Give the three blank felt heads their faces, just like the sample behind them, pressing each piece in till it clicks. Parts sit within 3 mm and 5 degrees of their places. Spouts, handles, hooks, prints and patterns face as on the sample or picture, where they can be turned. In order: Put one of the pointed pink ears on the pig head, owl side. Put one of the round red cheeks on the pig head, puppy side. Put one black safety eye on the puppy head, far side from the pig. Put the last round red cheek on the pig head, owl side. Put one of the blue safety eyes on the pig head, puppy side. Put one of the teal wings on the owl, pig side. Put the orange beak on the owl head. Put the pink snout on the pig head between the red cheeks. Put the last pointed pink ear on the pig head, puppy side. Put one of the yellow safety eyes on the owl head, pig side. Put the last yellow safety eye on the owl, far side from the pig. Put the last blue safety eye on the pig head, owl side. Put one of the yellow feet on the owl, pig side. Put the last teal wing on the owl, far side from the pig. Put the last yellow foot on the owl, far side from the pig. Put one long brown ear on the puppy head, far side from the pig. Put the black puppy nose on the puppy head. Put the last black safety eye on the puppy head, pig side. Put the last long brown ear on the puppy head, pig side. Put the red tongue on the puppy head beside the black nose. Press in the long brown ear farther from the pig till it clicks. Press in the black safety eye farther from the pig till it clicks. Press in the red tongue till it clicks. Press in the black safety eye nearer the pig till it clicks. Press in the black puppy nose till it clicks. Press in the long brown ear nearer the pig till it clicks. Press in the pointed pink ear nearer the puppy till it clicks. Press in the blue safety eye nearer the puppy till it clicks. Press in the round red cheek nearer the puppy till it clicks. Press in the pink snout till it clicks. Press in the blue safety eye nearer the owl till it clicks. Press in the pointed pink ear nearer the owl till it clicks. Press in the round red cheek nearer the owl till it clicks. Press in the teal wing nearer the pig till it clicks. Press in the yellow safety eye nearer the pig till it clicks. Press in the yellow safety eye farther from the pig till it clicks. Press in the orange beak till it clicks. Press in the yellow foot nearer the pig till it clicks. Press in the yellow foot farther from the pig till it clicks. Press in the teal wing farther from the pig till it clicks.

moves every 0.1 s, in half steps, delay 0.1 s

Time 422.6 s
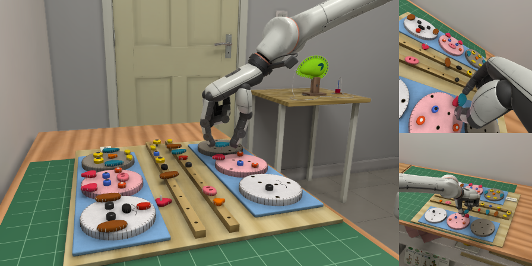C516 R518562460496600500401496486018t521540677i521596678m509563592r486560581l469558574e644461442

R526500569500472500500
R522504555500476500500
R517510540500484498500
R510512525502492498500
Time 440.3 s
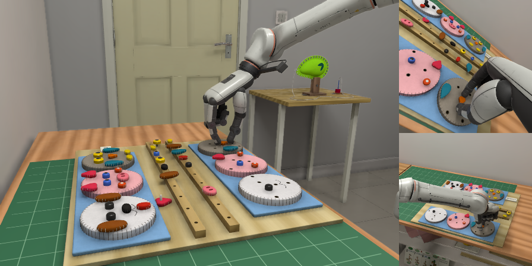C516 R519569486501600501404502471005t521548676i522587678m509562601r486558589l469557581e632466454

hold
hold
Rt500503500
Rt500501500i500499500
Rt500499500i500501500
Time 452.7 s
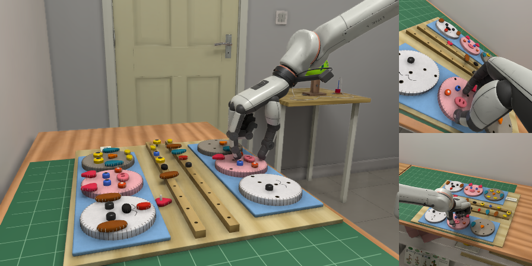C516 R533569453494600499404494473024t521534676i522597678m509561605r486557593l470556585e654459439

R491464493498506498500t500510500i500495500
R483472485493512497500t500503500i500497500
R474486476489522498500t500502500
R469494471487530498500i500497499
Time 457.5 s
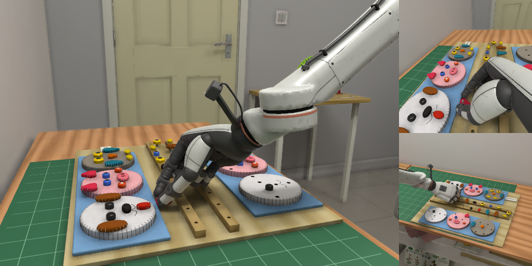C516 R484574405441578481469499595006t521547676i522586678m509562606r486557594l470556585e618473418

hold
Rt500505500i500496500
hold
Ri501495500
Rt500501500i500499500
Rt500503499i500496499m500500497r500500498l501500498
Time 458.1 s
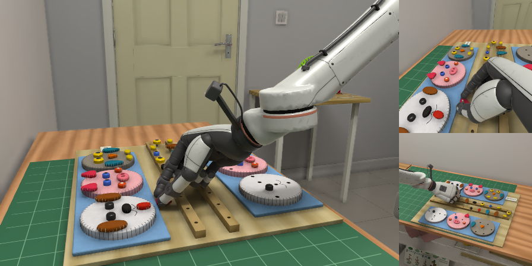C516 R484574405441579481469499595001t521550677i522583679m509562606r486557594l470556585e618473418

Rm500499495r500500496l501500496
R500496500t501504499i501495499r500500496
R500492500m500500495r500500496l500500497
R502488500t500504499r500501497l500501497
R502488502500502500500m500501497r499501497
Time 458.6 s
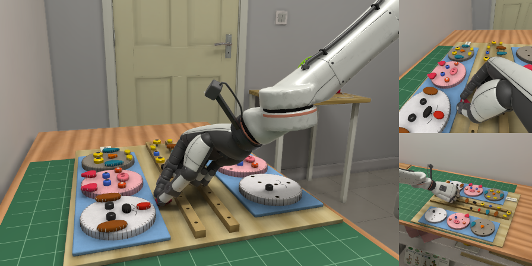C516 R484574405441579481469499595000t521551676i523581678m509561601r486557589l470556581e618473418

R500482502m500500498
R500474500
R502470502r500501499
R502478502
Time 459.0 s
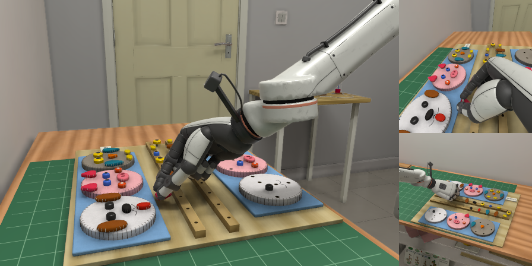C516 R484569405441579482470499595000t521552676i523581678m509562597r486558587l469557578e620472419

R500486500
R500492500
hold
hold
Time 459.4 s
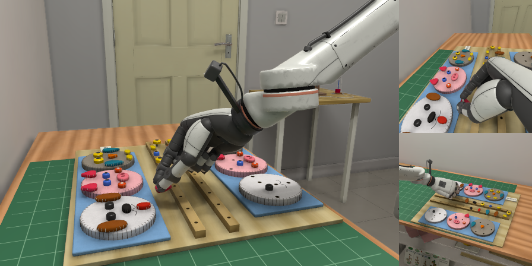C516 R484567405441579482470499595000t521552676i523580678m509562597r486559586l470557578e620472419

hold
R503484504
R505470505502498500500
R505470507503492493500i500497499
R503484508504486485500
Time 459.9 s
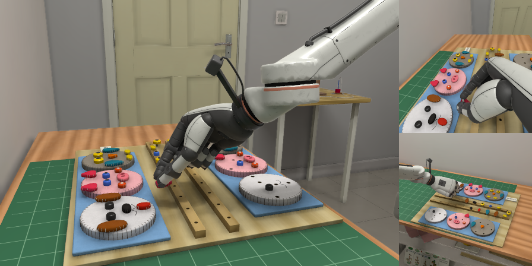C516 R484563406441579482469499595000t521552676i523580678m509562597r486559586l470557578e622471420

R499490508507478481500
R497492507510474478500
R497492505512474476500
R497494505514474475500
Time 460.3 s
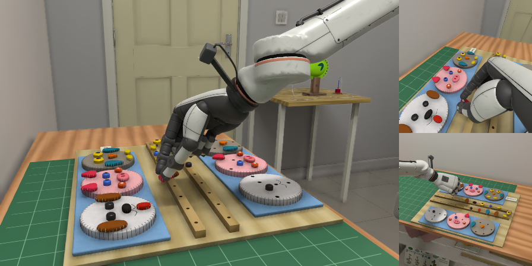C516 R485562407458588479453499588000t521552676i523580678m509562597r486559586l470557578e622470423

R496494503514474477500
R496494503515472479500
R498496502517472479500
R500496502517474479500
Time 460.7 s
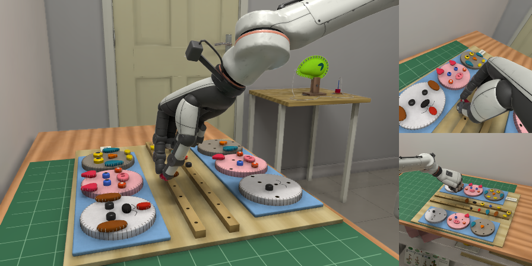C516 R485561408476595482438499579000t521552676i523580678m509562597r486559586l470557578e619472423

R500494500519474480500
R500496500519472482500
R500498498520472484500
R500498500522474484500
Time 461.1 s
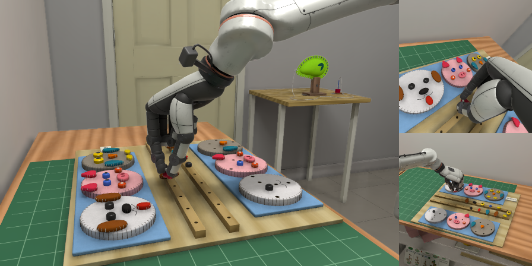C516 R485561408496600495422500562000t521552676i523580678m509562597r486559586l470557578e614475422

R502498500522474486500
R502498498522474488500
R504498497524474488500
R504500499524474488500
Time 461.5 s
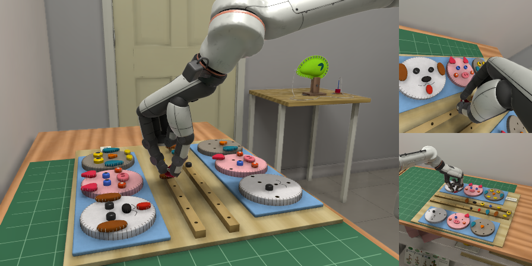C516 R486560409506599512411500545000t521552676i523580678m509562597r486559586l470557578e611478419

R504502499525472490500
R506500497525474492500
R508500497525474494500
R508502499526474496500
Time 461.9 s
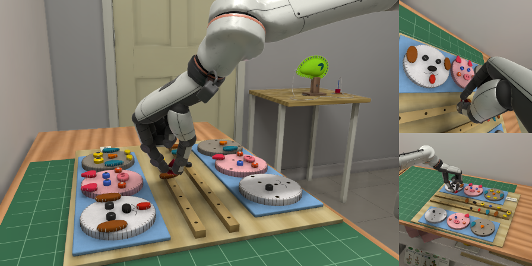C516 R487561409509594533403501526000t521552676i523580678m509562597r486559586l470557578e610479417

R508500499526474496500
R508502499528474495500
R508502501526474498500
R510502500526472499500
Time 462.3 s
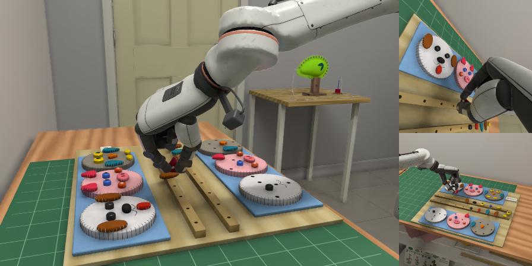C516 R488561410505586551400501509000t521552676i523580678m509562597r486559586l470557578e612478415

R510502500527474501500
R510504500527474501500
R512506500527474503500
R512506500525474506500
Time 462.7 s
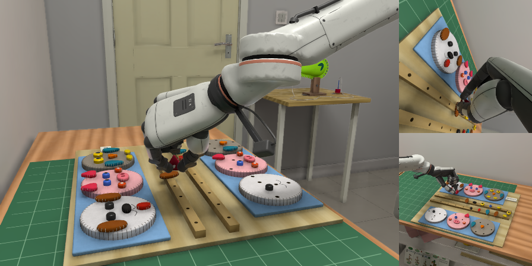C516 R489561411491572569401501485000t521552676i523580678m509562597r486559586l470557578e617475414

R510508500523476504500
R508510501519482505500
R505526503511490502500
R503542506
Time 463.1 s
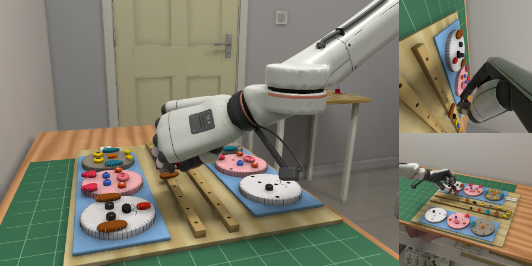C516 R490562411477560577404501471000t521552676i523580678m509562597r486559586l470557578e619474414

R503542506
R502528502
R502510502
hold
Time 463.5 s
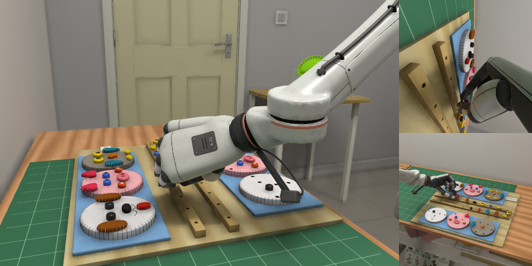C516 R490571411476559577405502469000t521552676i523580678m509562597r486559586l470557578e617476413

hold
hold
R500504500
R498508500
R500510500
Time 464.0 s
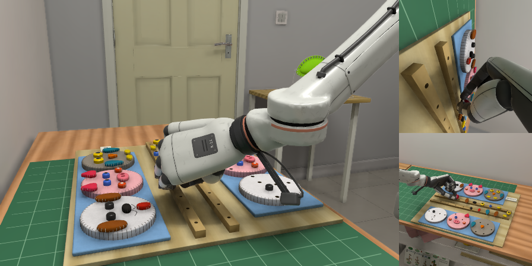C516 R490571412476559577405502469000t521552676i523580678m509562597r486559586l470557578e616476413

hold
R502502502
hold
hold
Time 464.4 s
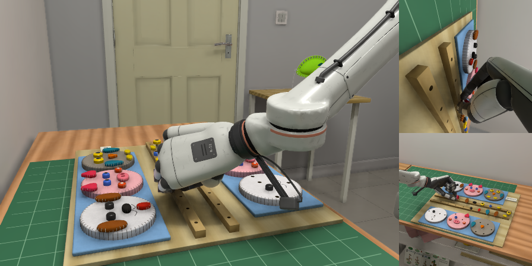C516 R490573411476559577405502469000t521552676i523580678m509562597r486559586l470557578e616476413

hold
Rt500501500i500499500
Rt500499500i500501500
Rt500498500i500502500
